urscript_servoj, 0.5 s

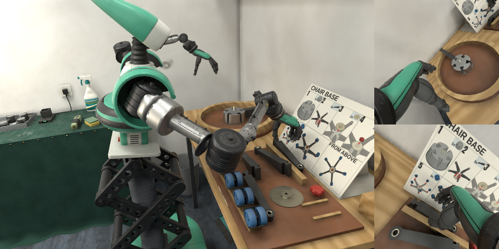R joints 64 45 -62 103 44 -68 53, 572 -123 105, 0 13 -99, 100 8 1, 49, tips 15 14 124, 21 79 125, 4 79 125, -12 79 122, -27 81 109. L joints 75 115 -58 120 108 -58 -6, 388 433 272, 1 0 -100, -97 25 -1, 96, tips 15 12 123, 21 -106 124, 4 -106 125, -13 -107 122, -28 -104 102. Torso joints 238. Base. Camera 71 -1015 637, 11 90 -41, 98 -17 -9
servoj([1.1245, 0.7807, -1.0899, 1.8011, 0.7742, -1.1829, 0.9167]) # right
rq_move(124) # right
set_thumb([0.015, 0.014, 0.124]) # right
set_index([0.021, 0.079, 0.125]) # right
set_middle([0.004, 0.079, 0.125]) # right
set_ring([-0.012, 0.079, 0.122]) # right
set_little([-0.027, 0.081, 0.109]) # right
servoj([1.3156, 1.9987, -1.0067, 2.1025, 1.8789, -1.0137, -0.1102]) # left
rq_move(0) # left
set_thumb([0.015, 0.012, 0.123]) # left
set_index([0.021, -0.106, 0.124]) # left
set_middle([0.004, -0.106, 0.125]) # left
set_ring([-0.013, -0.107, 0.122]) # left
set_little([-0.028, -0.104, 0.102]) # left
set_torso([0.238])
set_base([0.000, 0.000, 0.0000])

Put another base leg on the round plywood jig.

servoj([1.1185, 0.7771, -1.0925, 1.7957, 0.7676, -1.1730, 0.9138]) # right
rq_move(123) # right
set_thumb([0.015, 0.015, 0.124]) # right
